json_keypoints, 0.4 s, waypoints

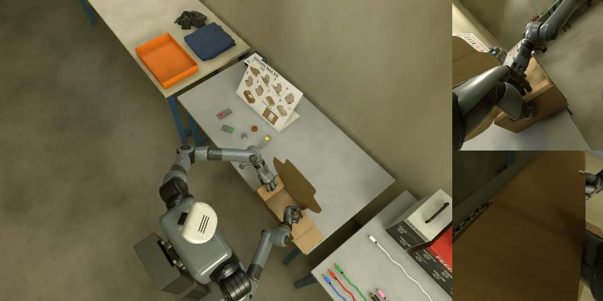R 582 -123 854, 91 -28 -32, 28 96 -3, 0, tips 15 35 108, 24 50 110, 6 45 63, -14 43 56. L 524 92 871, 0 -26 -96, -1 96 -26, 37, tips 17 -19 123, 26 -72 125, 6 -73 124, -15 -70 121. Base. Camera 24 -288 2438, 26 39 -88, 80 -59 -3
{"right": {"points": [473.4, -90.3, 891.5, 579.5, -133.1, 853.9, 585.1, -113.9, 853.3], "thumb": [15.3, 35.1, 107.7], "index": [24.2, 50.1, 109.7], "middle": [5.6, 45.3, 63.0], "ring": [-13.6, 43.2, 56.1]}, "left": {"points": [523.2, 123.7, 987.2, 523.4, 119.5, 864.0, 523.8, 64.9, 878.9], "thumb": [16.7, -19.3, 123.3], "index": [25.8, -71.5, 124.5], "middle": [5.6, -73.3, 124.3], "ring": [-14.6, -69.9, 120.9]}, "base": [0.0, 0.0, 0.000]}

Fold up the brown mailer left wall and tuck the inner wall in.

{"right": {"points": [473.5, -90.7, 882.8, 580.7, -134.1, 849.3, 586.5, -114.7, 848.8], "thumb": [20.1, 54.2, 95.6], "index": [23.2, 33.1, 96.7], "middle": [5.6, 45.1, 63.5], "ring": [-13.4, 43.3, 56.1]}, "left": {"points": [524.6, 123.5, 985.6, 524.7, 110.0, 864.9, 524.9, 73.6, 874.9], "thumb": [16.7, -25.8, 122.5], "index": [25.7, -66.8, 123.5], "middle": [5.6, -68.7, 123.5], "ring": [-14.9, -69.3, 120.9]}}
